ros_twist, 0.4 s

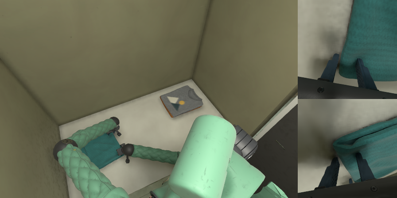R 652 68 22, 55 12 -83, 10 97 21, 36. L 831 53 19, 23 18 -96, 10 97 20, 36. Base. Camera 53 214 1404, 49 -36 -79, -62 -79 -2

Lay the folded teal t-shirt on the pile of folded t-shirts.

right_twist: {linear: {x: 0.000, y: 0.010, z: -0.001}, angular: {x: 0.08, y: -0.01, z: 0.00}}
right_gripper: {position: 0.026}
left_twist: {linear: {x: 0.002, y: 0.009, z: -0.002}, angular: {x: 0.10, y: -0.01, z: 0.00}}
left_gripper: {position: 0.026}
cmd_vel: {linear: {x: 0.000, y: 0.000}, angular: {z: 0.000}}
